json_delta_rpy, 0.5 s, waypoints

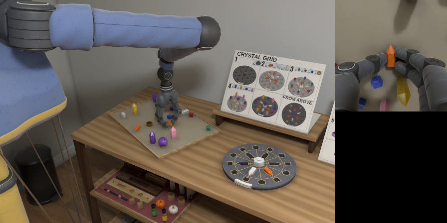R 726 -104 32, 0 -1 -100, -91 42 0, 14, tips 0 -19 176, 15 16 178, -15 18 177. Base. Camera -411 -1238 981, 62 62 -48, 68 -73 -7

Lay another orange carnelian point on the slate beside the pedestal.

{"arm": {"position": {"x": 0.0, "y": -5.4, "z": 21.8}, "grip": 0.00, "thumb": {"thumb_x": 0.0, "thumb_y": 7.5, "thumb_z": -2.4}, "index": {"index_x": 0.0, "index_y": -6.6, "index_z": -1.6}, "middle": {"middle_x": 0.0, "middle_y": -5.5, "middle_z": -1.6}}}
